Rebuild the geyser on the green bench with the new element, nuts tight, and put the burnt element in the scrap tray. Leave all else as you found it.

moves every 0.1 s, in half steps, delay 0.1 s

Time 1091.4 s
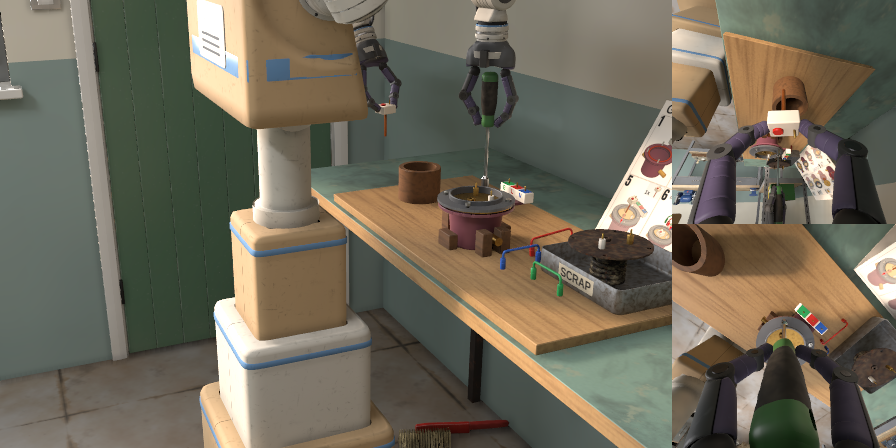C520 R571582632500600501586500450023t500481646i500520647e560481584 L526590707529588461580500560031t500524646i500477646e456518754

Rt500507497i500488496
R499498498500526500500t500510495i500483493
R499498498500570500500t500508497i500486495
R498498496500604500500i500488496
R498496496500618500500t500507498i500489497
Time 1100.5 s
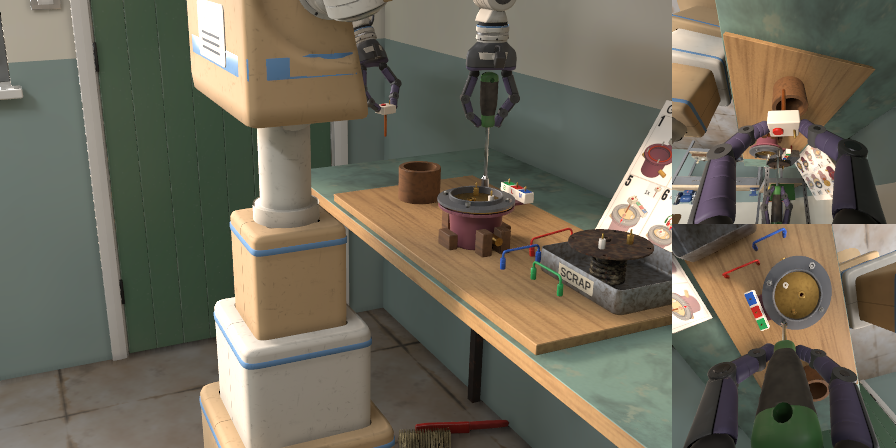C520 R571583632500600500400500495019t500483646i500519646e567492581 L526590707529588461580500560031t500524646i500477646e456517754

hold
hold
R498500496500514500500
R498504496500526500500
R498504496500534500500
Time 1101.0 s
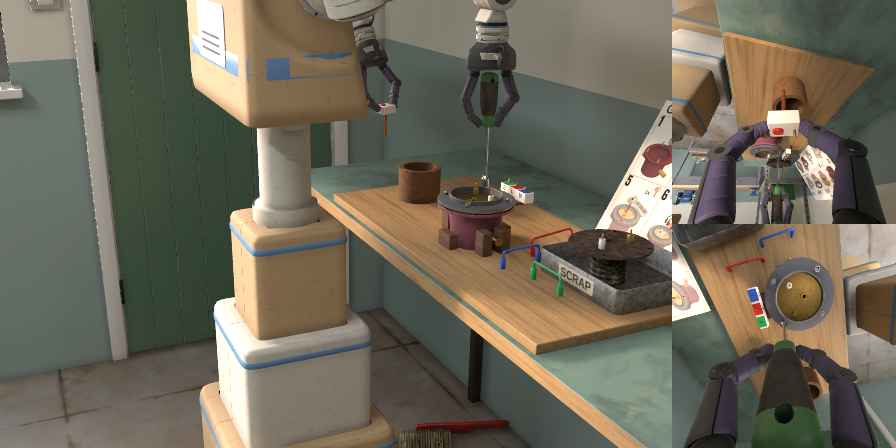C520 R571583632500600500400500495019t500483646i500519646e567493581 L526590707529588461580500560031t500524646i500477646e456517754

R498502496500534500500e496498506
R498502496500522500500
hold
hold
R498500496500472500500
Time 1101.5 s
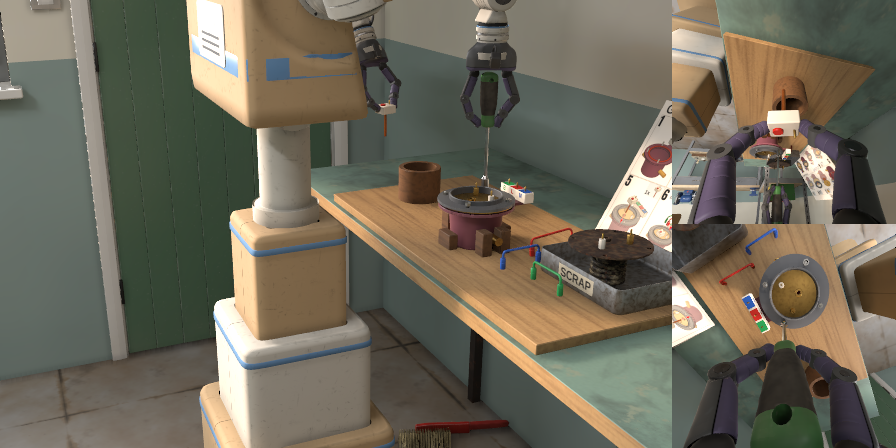C520 R571583632500600500401500512020t500483646i500519646e567492581 L526590707529588461580500560031t500524646i500477646e456517754

R498498496500446500500
R498498496500454500500
hold
hold
hold
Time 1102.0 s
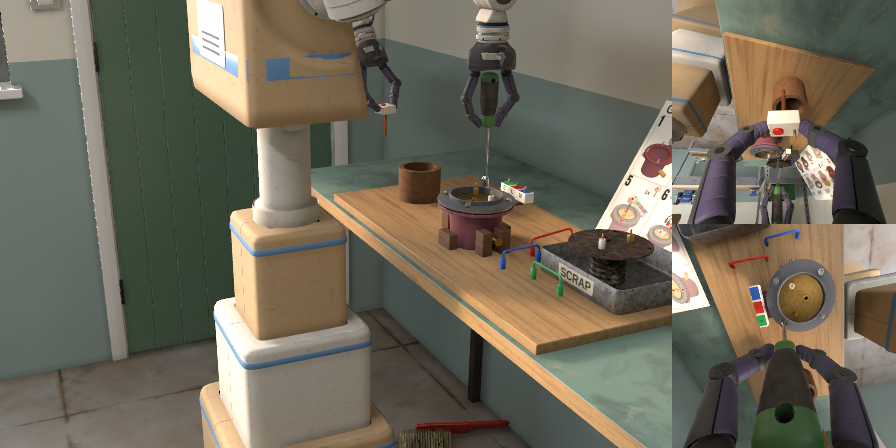C520 R571583632500600500401500485019t500483646i500519646e567491581 L526590707529588461580500560031t500524646i500477646e456517754

R498498496500508500500
R498498496500514500500
R498498496500512500500
hold
hold
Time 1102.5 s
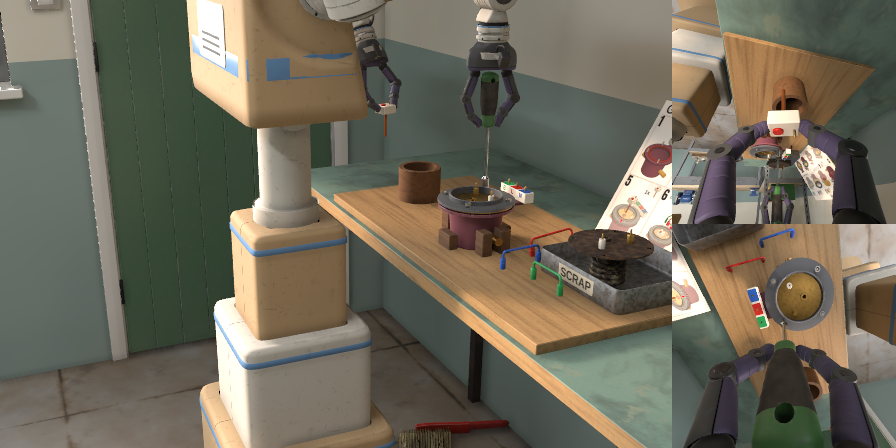C520 R571583632500600500400500492019t500483646i500519646e567491581 L526590707529588461580500560031t500524646i500477646e456517754

R496504495499500498500t500524488i500466483
R493510494501500497500t500519492i500473489
Rt500516494i500478492
Rt500513495i500482494
Rt500511496i500484495
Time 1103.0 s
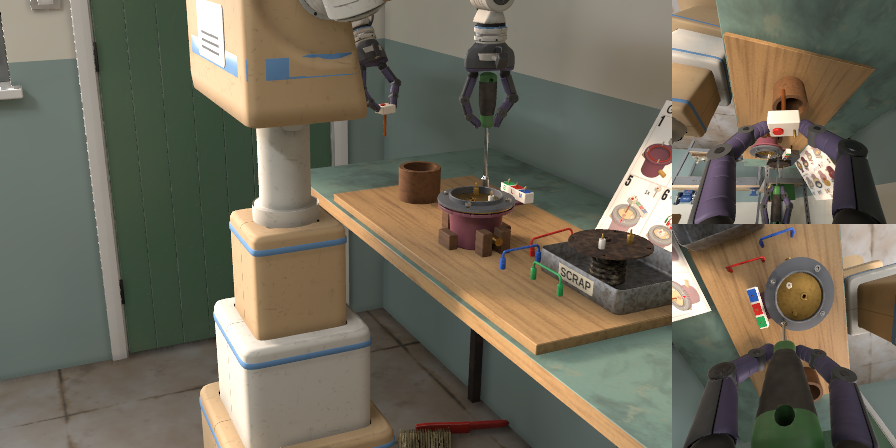C520 R571583632501600501400501492020t500482646i500519646e567492581 L526590707529588461580500560031t500524646i500477646e456517754

Rt500510497i500486496
Rt500512496i500484495
R498504495t500520491i500473488
R498498495t500527486i500463480
R498488495
R496474495i500463480
R494462492500492500500
R492460486500478500500
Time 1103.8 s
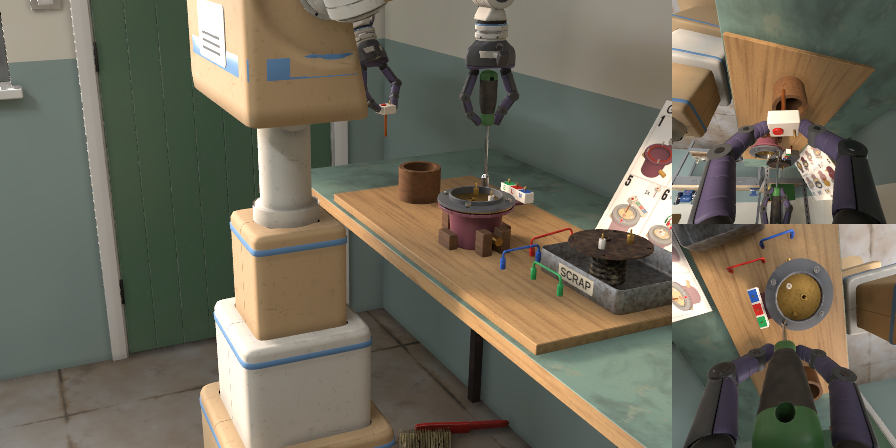C520 R571581631501600500400501492019t500483646i500519646e567490580 L526590707529588461580500560031t500524646i500477646e456517754

R487470475498450501500
R483482464498420501500
R480492456498400501500e497470473
R479496453498396501500e496470471
R479498453498396501500e498474470
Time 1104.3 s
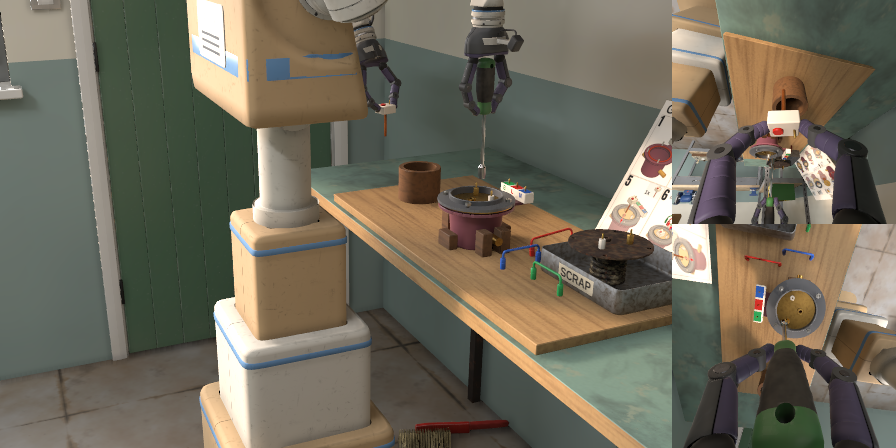C520 R567575625501600500417500444019t500483646i500519646e566483574 L526590707529588461580500560031t500524646i500477646e456517754

R478498451500394500500e498478470
R479498453500396500500
R477496453498396501500
R479496453498394501500
R478496451498394501500
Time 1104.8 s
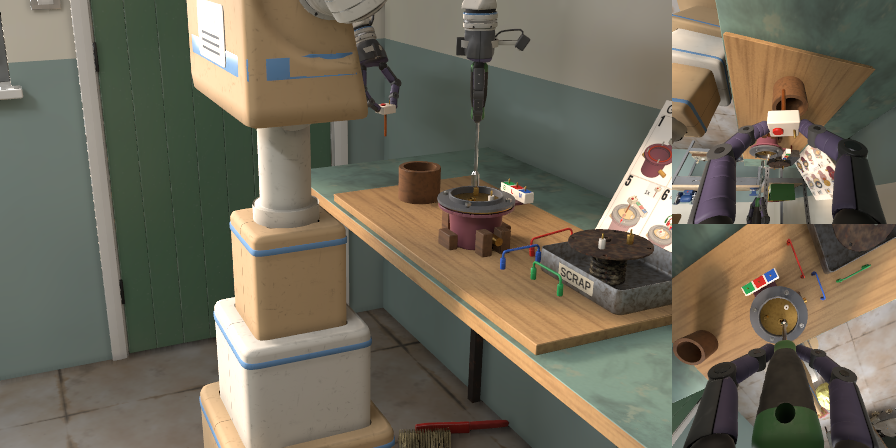C520 R562575614501600500495500400019t500483646i500519646e565477566 L526590707529588461580500560031t500524646i500477646e456517754

R478498451498398501500
R480498456498402501500e494484476
R482498464498420501500
R488498473498444501500
R491498484500470500500
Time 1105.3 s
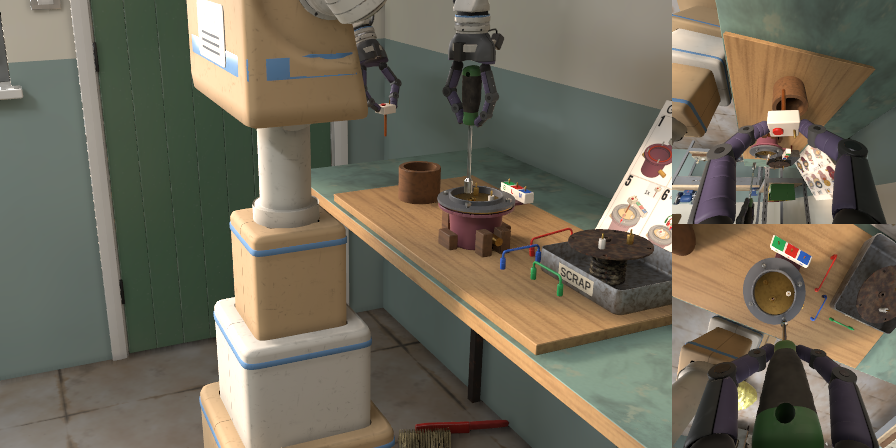C520 R557575603501600500572499431019t500483646i500519646e564473559 L526590707529588461580500560031t500524646i500477646e456517754

R498498495500490500500
hold
hold
R512502501499494507500
R524506504500488515500
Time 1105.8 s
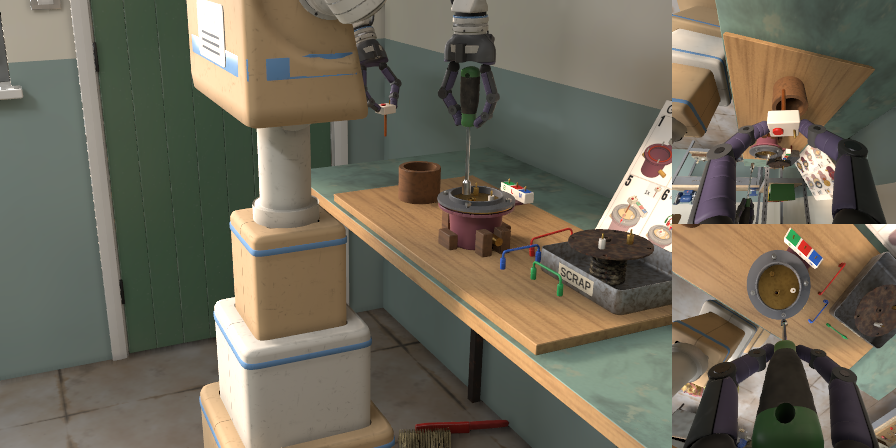C520 R557575601501600499581499442019t500483646i500519646e564472558 L526590707529588461580500560031t500524646i500477646e456517754

R533508509500486520500
R533508509500486520500
R530508508500484520500
R526508508501486517500
R515508504500492511500
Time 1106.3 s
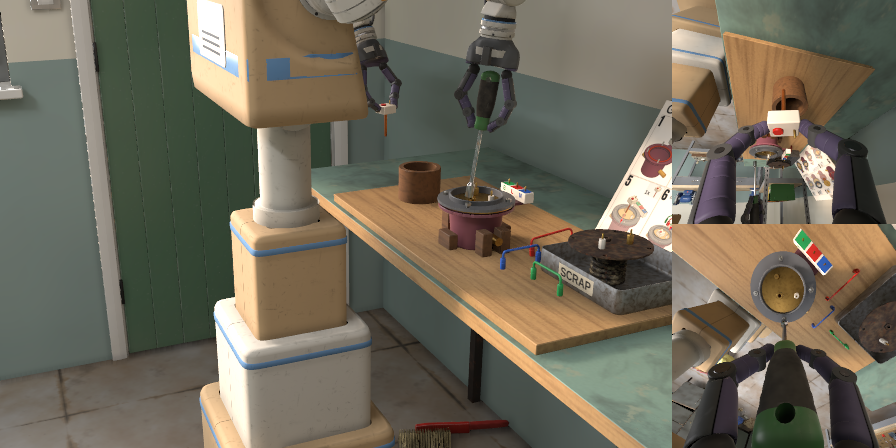C520 R564578604485599498587512452019t500483646i500519646e568478558 L526590707529588461580500560031t500524646i500477646e456517754

R507508501
R501508497
R498506496
R497506497502498499500
R497504497502496499500
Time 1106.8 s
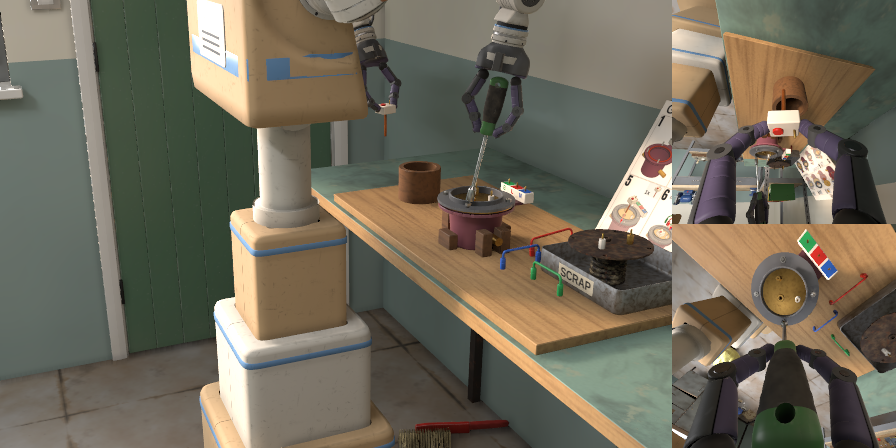C520 R566580605481598498588516455019t500483646i500519646e569481559 L526590707529588461580500560031t500524646i500477646e456517754

R495502494500494500500
R494500492500490500500
R493500490503488501500
R491498491504488498500
R490496492501498497500
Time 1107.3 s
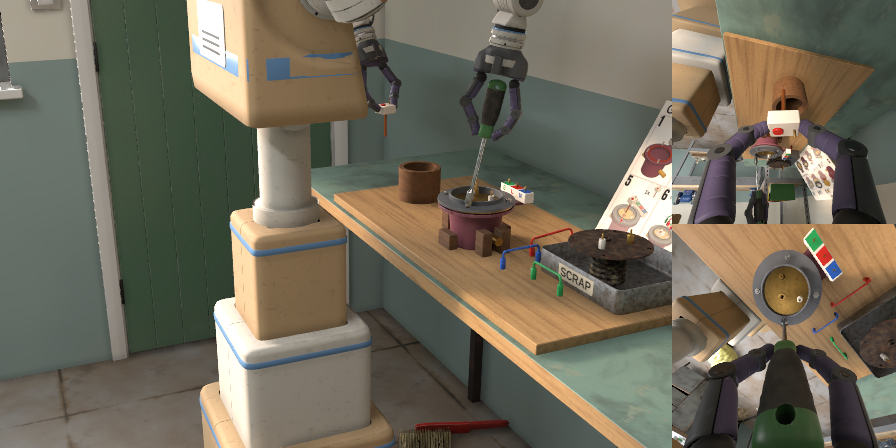C520 R565581604481598498591517461019t500483646i500519646e569481559 L526590707529588461580500560031t500524646i500477646e456517754

R487496495498508495500
R485496496499514492500
R484496494500514489500
R484498494500514489500
R484498494498514490500
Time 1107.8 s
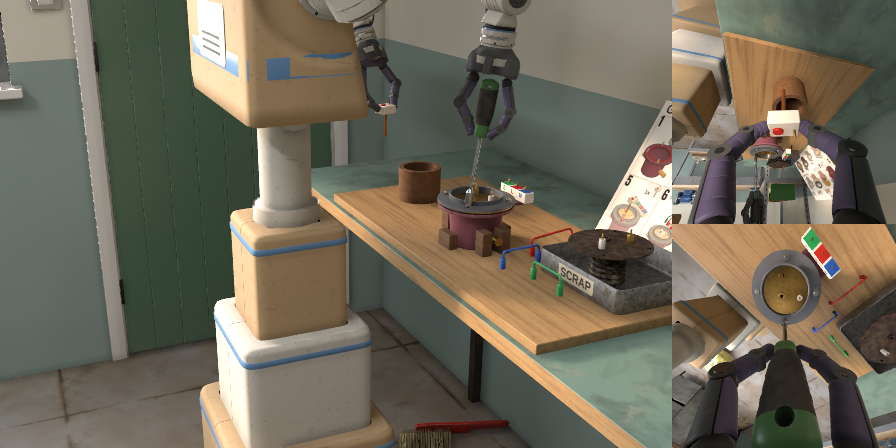C520 R563581604487599499589511456019t500483646i500519646e569480558 L526590707529588461580500560031t500524646i500477646e456517754

R483498497498514490500
R483498497500514489500
R485498496500512491500
R488500497500510491500
R493500499499508494500
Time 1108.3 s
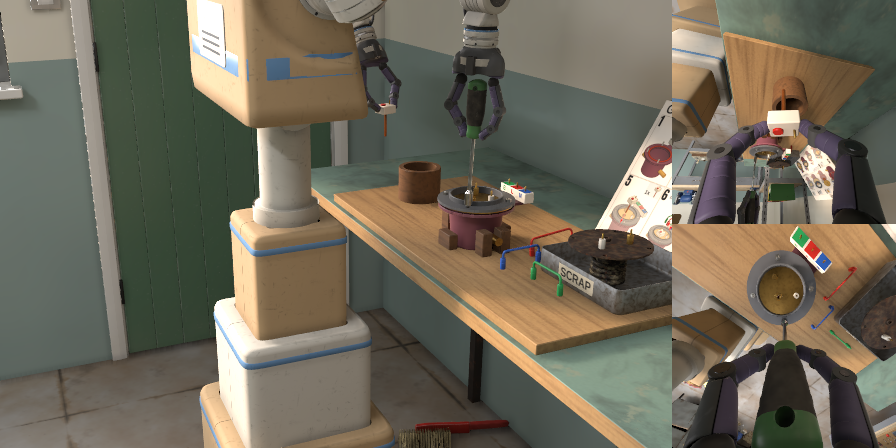C520 R559581603497600500584503446019t500483646i500519646e568478559 L526590707529588461580500560031t500524646i500477646e456517754

R496500500500506496500
hold
R499500498
hold
hold
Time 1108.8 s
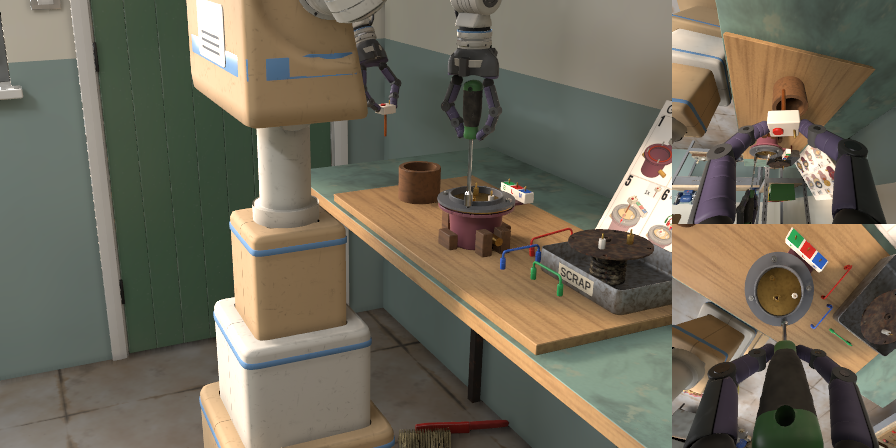C520 R558582604500600500581500442019t500483646i500519646e567478561 L526590707529588461580500560031t500524646i500477646e456517754

hold
hold
R499498498499550498500t500522490i500467483e500500504
R499498498499598498500t500520491i500470486
R502498499501624497500t500518493i500472488
R501498497502622499500t500517493i500474489e505508496
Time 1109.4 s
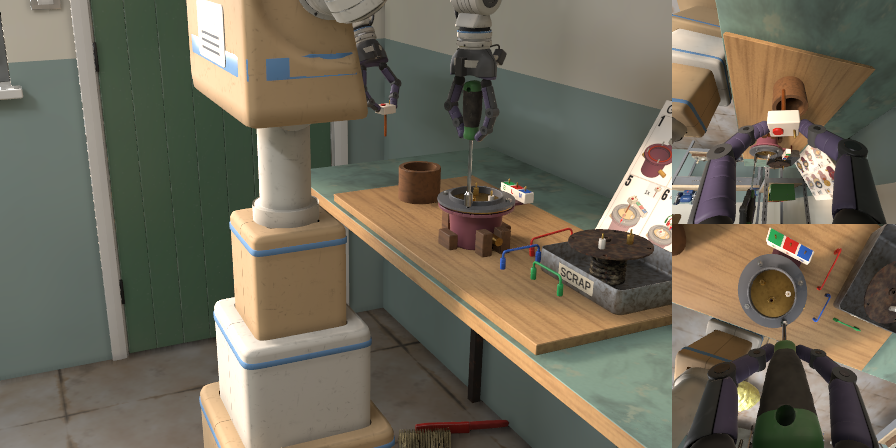C520 R558582604500600499558499419020t500483646i500519647e567479561 L526590707529588461580500560031t500524646i500477646e456517754

R501498497502624499500i500475490
R501498497499624498500t500516493i500476490
R501498497499624498500t500516494i500477491
R500498496499624498500t500515494e505510498
R500496496502624499500i500478491
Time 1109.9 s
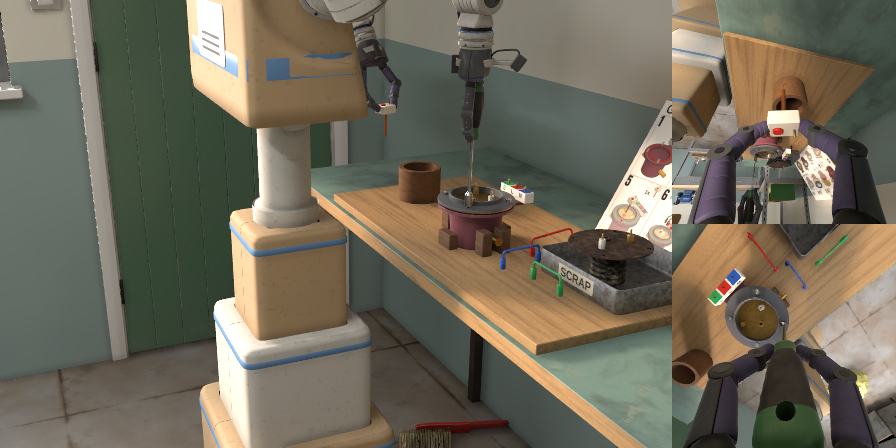C520 R559582604500600499454499411020t500482646i500520647e569481560 L526590707529588461580500560031t500524646i500477646e456517754

R499496494502626499500
R499498494500624500500e505508496
R499498494499626498500
R498496496499628498500
R498498496500626500500
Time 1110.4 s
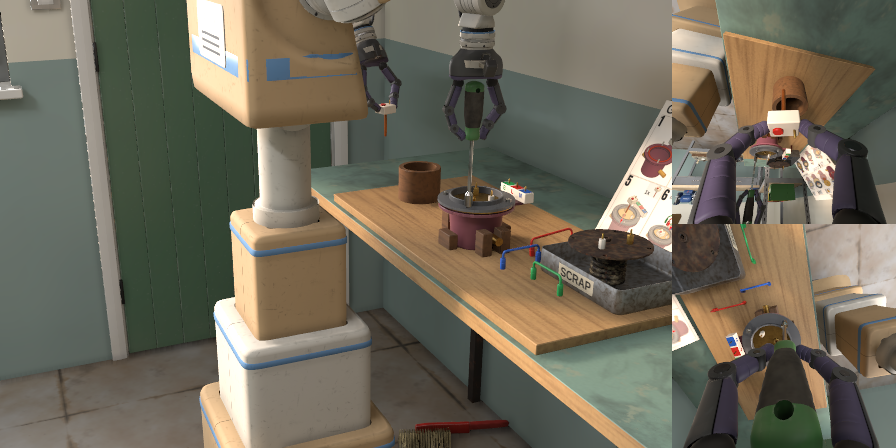C520 R559582603500600500400500500020t500482646i500520647e570483558 L526590707529588461580500560031t500524646i500477646e456517754

R498498496500626500500e504508498
R498498495500624500500
R496496495499626498500
R496496495499626498500e504508500
R497498497499626498500
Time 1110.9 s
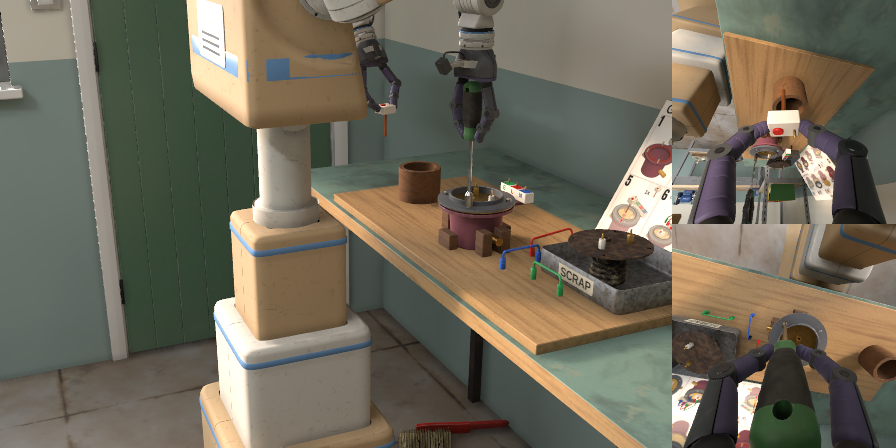C520 R559582603500600500455500589020t500482646i500520647e572486557 L526590707529588461580500560031t500524646i500477646e456517754

R497498497502626499500t500511496i500483494e502504499
R497498497502626499500t500504499i500494499
R497498497500610500500t500499500i500501500
R498498496500528500500t500497500i500503500
R499498498500438500500t500495499i500505499
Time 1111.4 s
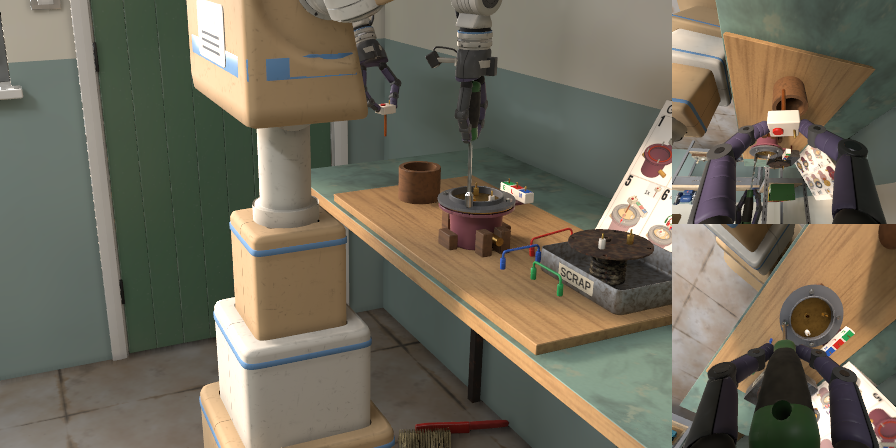C520 R558582603500600500558500581023t500481647i500521647e572488557 L526590707529588461580500560031t500524646i500477646e456517754

R499498498500390500500t500490499i500509499e494490507
R499498498500380500500t500492500i500506500
R499498498500378500500i500503500
R499500498500376500500t500499500
R499500498500378500500e493490510
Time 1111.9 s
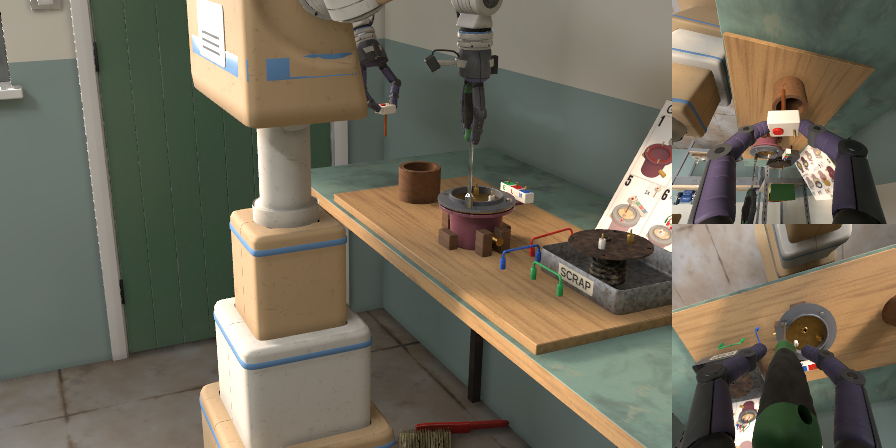C520 R559582603500600500481500598040t500471646i500528647e572487557 L526590707529588461580500560031t500524646i500477646e456517754

R499498498500378500500
R499496498500378500500
R498498496500378500500
R498498496500378500500
R498498496500376500500e494488507
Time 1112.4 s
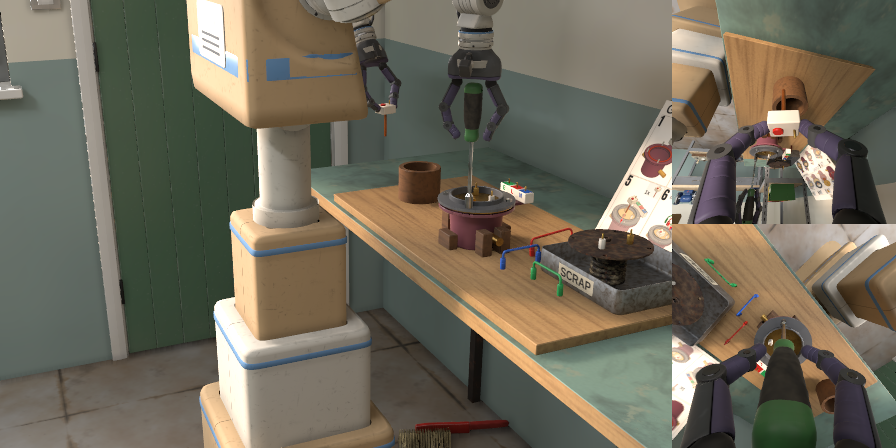C520 R559582604500600500404500529040t500471646i500528647e571484558 L526590707529588461580500560031t500524646i500477646e456517754

R498498496500378500500
R497498497500376500500
R498498496500380500500
R499498498502378499500e494490505
R499498498502380499500
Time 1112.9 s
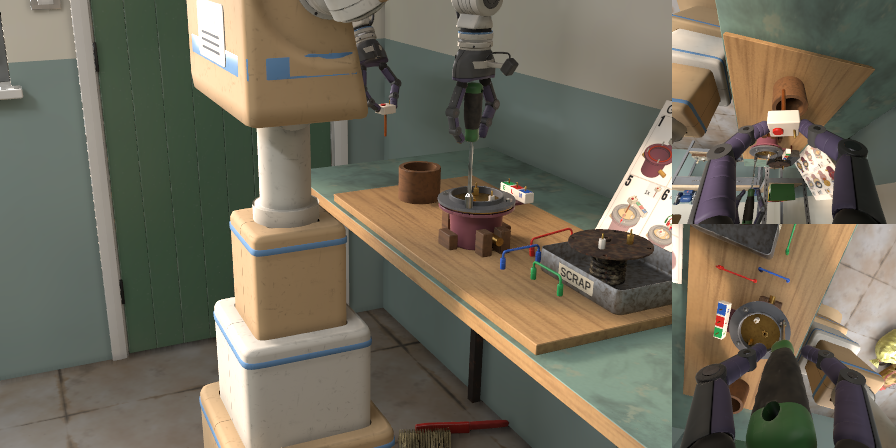C520 R559582603500600499430499429040t500471646i500528647e570482559 L526590707529588461580500560031t500524646i500477646e456517754

R498498496500376500500
R498496496500378500500
R498498496500378500500e494490505
R498498496500378500500
R498498496500378500500t500505500i500495500
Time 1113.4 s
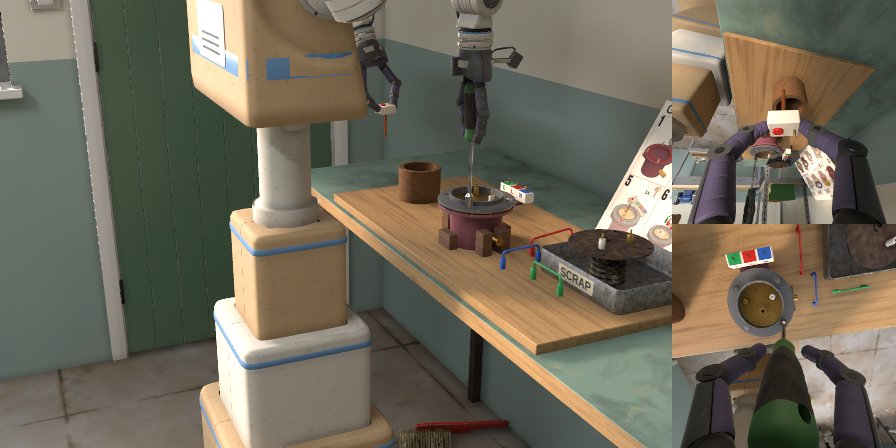C520 R559582603500600500529500404040t500471646i500528647e568480560 L526590707529588461580500560031t500524646i500477646e456517754

R498498496500378500500e494490505
R499498498500384500500i500495500
R499496498500426500500t500505500i500495500
Ri500495500
R498498496t500504500i500495500
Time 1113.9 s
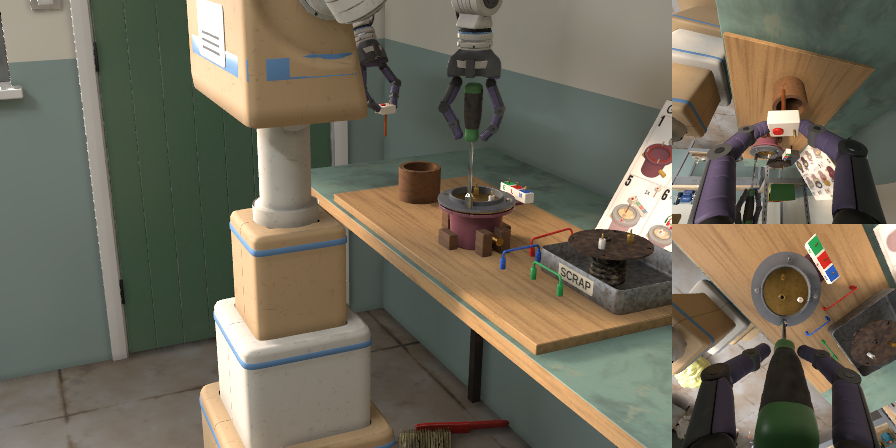C520 R559582604500600500595500469029t500477646i500523647e567477561 L526590707529588461580500560031t500524646i500477646e456517754

Rt500504500i500495500
Rt500504500i500495500
R498498496500518500500t500501500i500497499
R498498496500562500500t500505498i500490496
R499500498500602500500t500510496i500483493
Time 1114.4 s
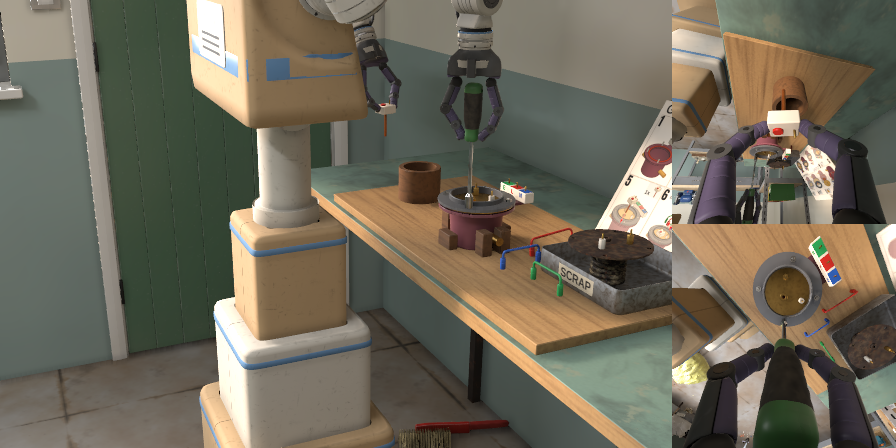C520 R559582603500600500595500468021t500481646i500519647e567477561 L526590707529588461580500560031t500524646i500477646e456517754

R499498498500620500500t500513495i500481492e505510498
R497498497502622499500t500513495
R497498497502624499500
R498498496500622500500e505508498
R499498498500624500500
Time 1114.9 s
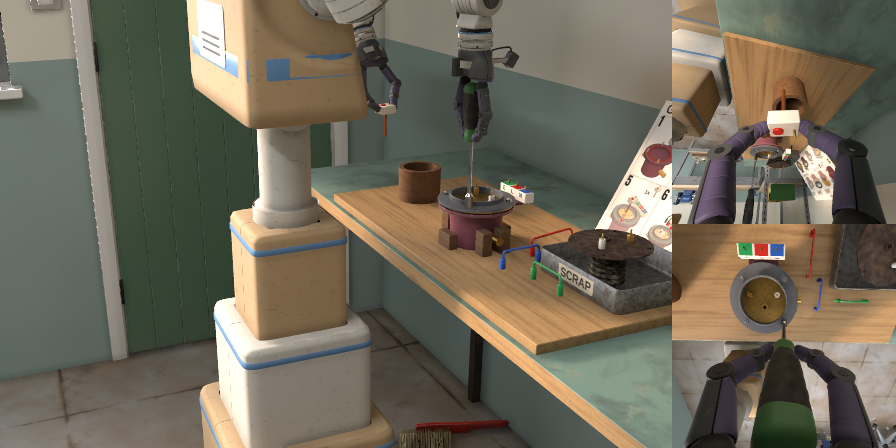C520 R559582603500600500525500403018t500482646i500517646e568480560 L526590707529588461580500560031t500524646i500477646e456518754

R499498498500622500500
R498498496500622500500
R498498496500620500500e505508498
R498498496500622500500
R497498499500622500500
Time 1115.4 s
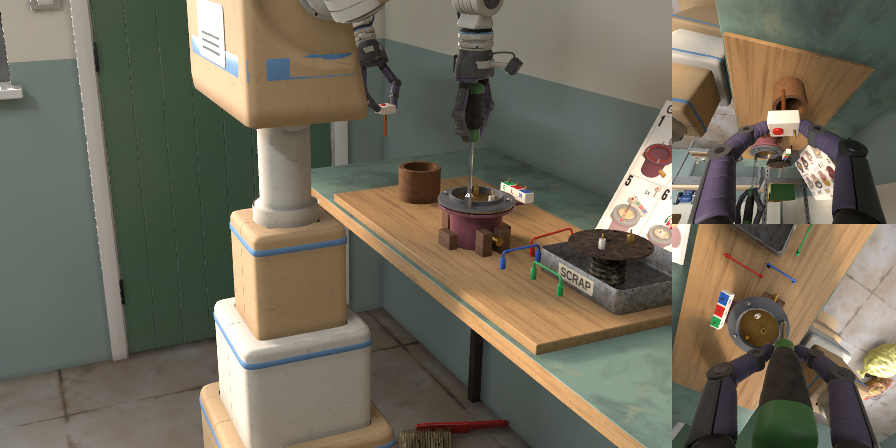C520 R559582603500600500426500433018t500482646i500517646e570482559 L526590707529588461580500560031t500524646i500477646e456517754

R497498499500620500500e504510500
R499498498500620500500
R498498496500622500500
R500498496500624500500e505508496
R498498496502622499500
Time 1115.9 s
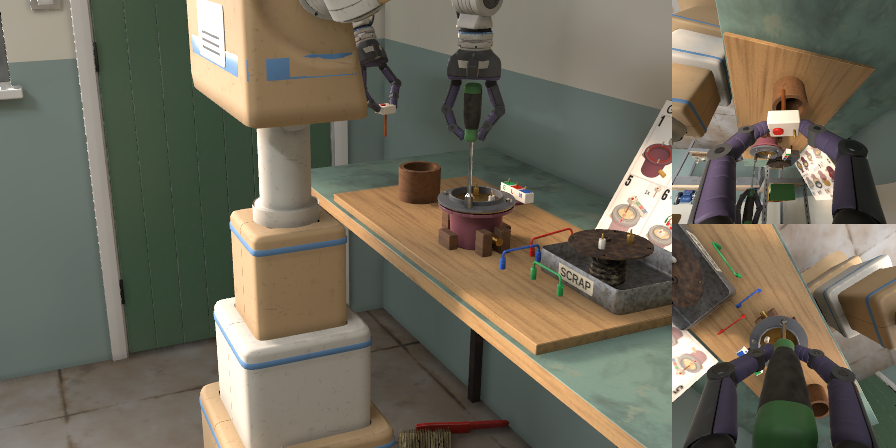C520 R559582604500600500406500534018t500482646i500517646e571485558 L526590707529588461580500560031t500524646i500477646e456517754

R499498498502624499500
R498498496501624502500e504508498
R498498496501624502500
R498498496500624500500
R498498496500624500500t500508497i500489496
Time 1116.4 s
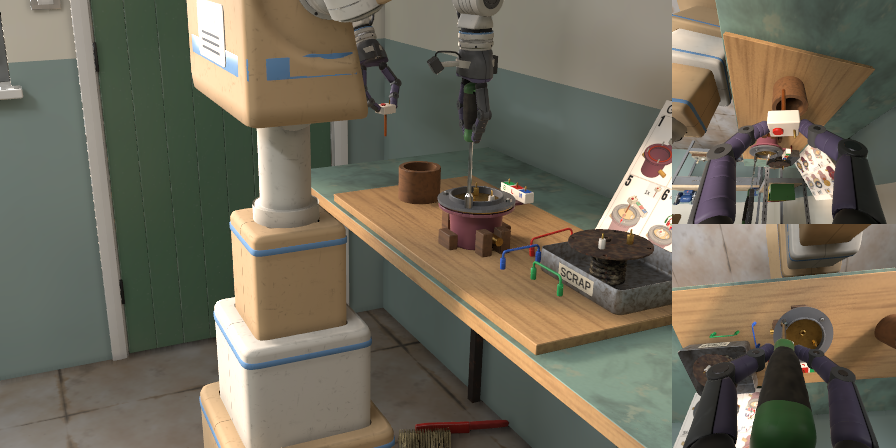C520 R559582604500600501485499599018t500482646i500517646e572487557 L526590707529588461580500560031t500524646i500477646e456517754

R498498496500624500500t500501500i500498500e503508501
R498498496500586500500t500498500i500502500
R498498496500498500500t500496500i500504500
R498498496500420500500t500492500i500508500
R498498496500382500500t500491500i500510500e495492504
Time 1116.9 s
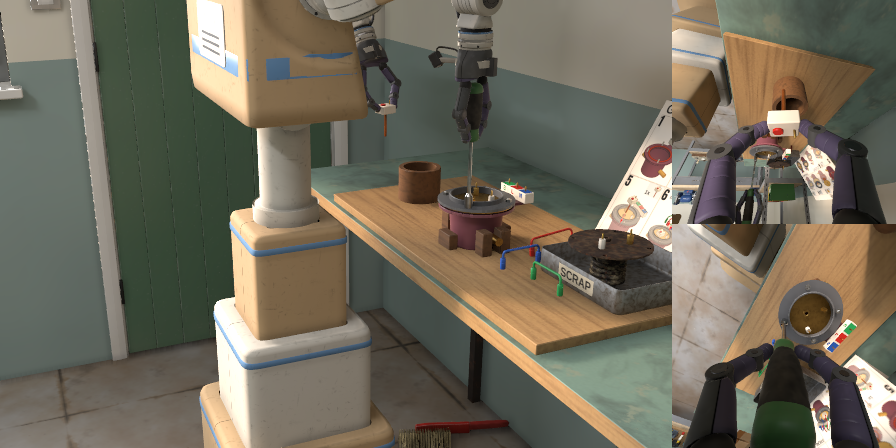C520 R559582603500600500555500583023t500479646i500519646e573488557 L526590707529588461580500560031t500524646i500477646e456517754

R497498499500376500500t500494500i500507500
R497498499500376500500t500498500
R499498498500378500500e497492503
R498498496500376500500
R498498496500378500500
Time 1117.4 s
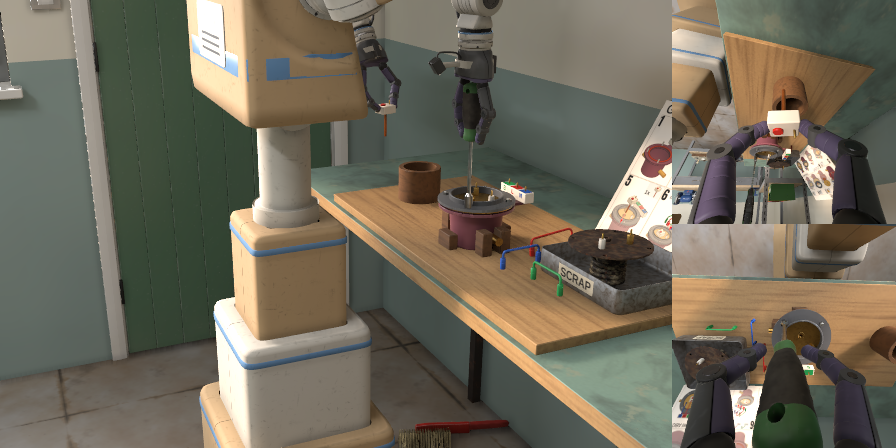C520 R559582604500600500453500589040t500471646i500528646e572486558 L526590707529588461580500560031t500524646i500477646e456517754

R498498496500378500500e495488502
R499498498500378500500
R499498498500378500500
R498498496500376500500
R498498496502378499500e494490505
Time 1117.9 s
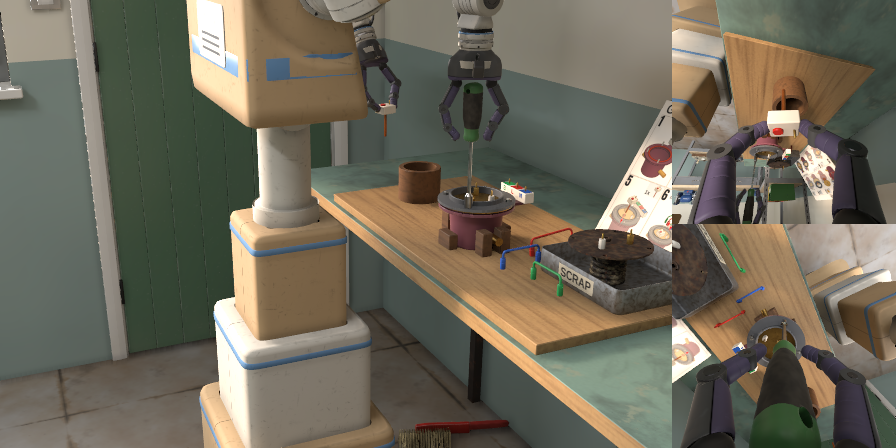C520 R559582604500600500400500501040t500472646i500528646e571484558 L526590707529588461580500560031t500524646i500477646e456517754

R497498497502378499500
R498498496500378500500
R498498496500378500500
R498498496500378500500e494490505
R498498496502376499500
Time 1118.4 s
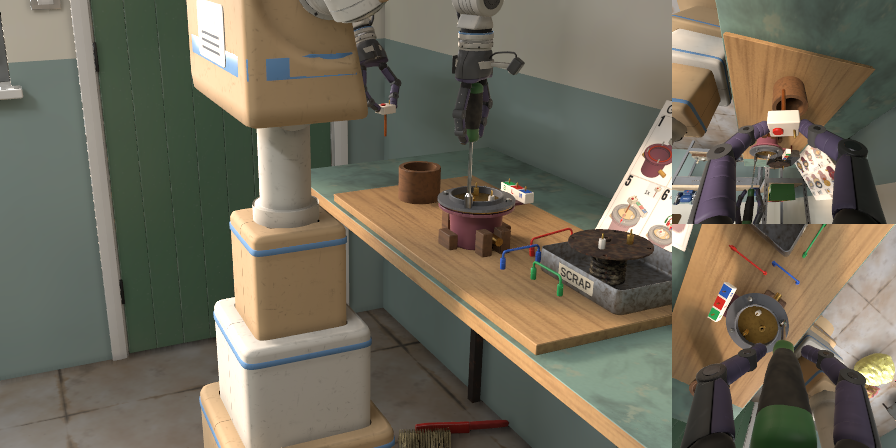C520 R559582604500600500452500413040t500472646i500528646e569482559 L526590707529588461580500560031t500524646i500477646e456517754

R499496498502378499500
R499498498502378499500
R498498496500378500500e494490507
R498498496500378500500t500505500i500495500
R498496496500376500500
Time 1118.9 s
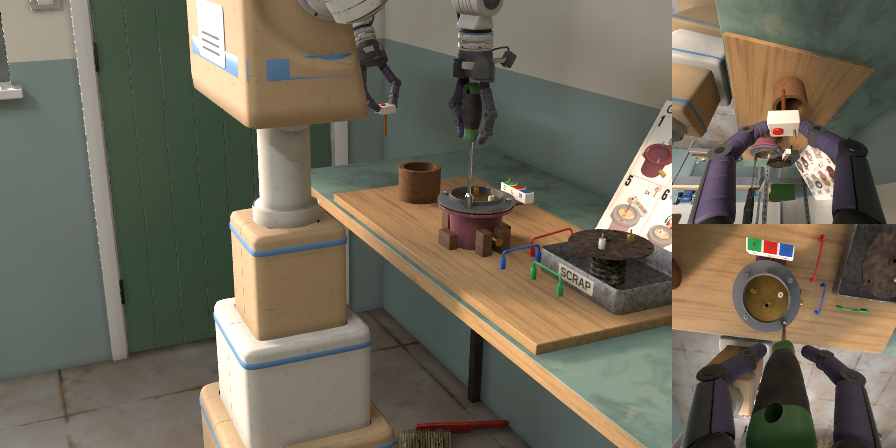C520 R559582604500600500555500416040t500472646i500528646e568479560 L526590707529588461580500560031t500524646i500477646e456517754

R499498498500394500500t500505500
R499498498502440499500t500505500i500495500
Rt500505500i500495500
R498498496t500505500i500495500
Rt500501500i500499500
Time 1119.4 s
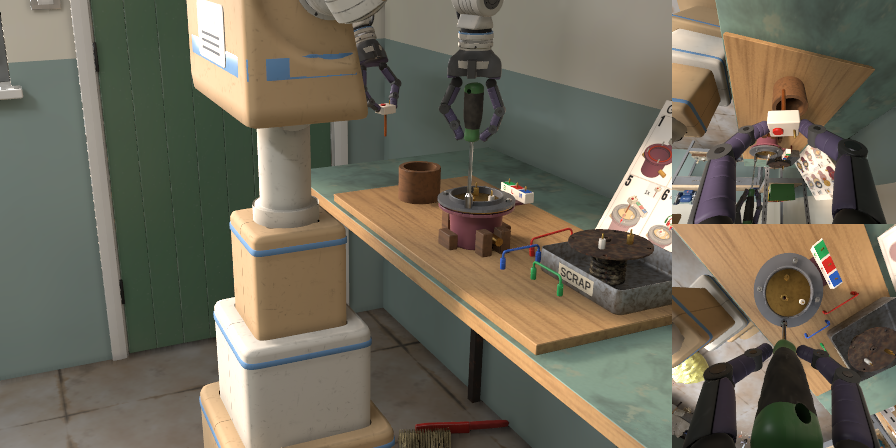C520 R559582604500600501596500472025t500479646i500522647e567478560 L526590707529588461580500560031t500524646i500477646e456517754

R498498496500518500500t500504498i500493497e496496506
R498498496500562500500t500509496i500485494
R498498496500602500500t500513495i500480493
R498498496500620500500i500482493
R498498496500622500500
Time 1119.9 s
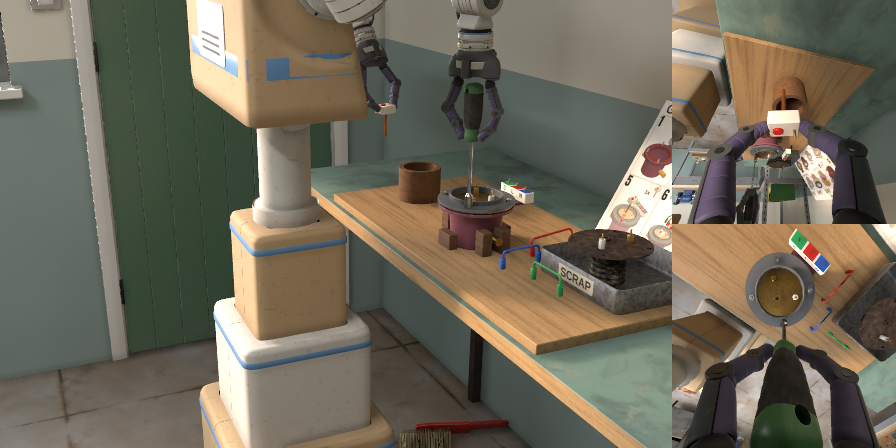C520 R559582604500600500578500437022t500481645i500520646e567478560 L526590707529588461580500560031t500524646i500477646e456517754

R498498496500624500500t500513495e502506504
R498496496499622498500
R498496496499622498500
R498498496500622500500
R498498496500622500500
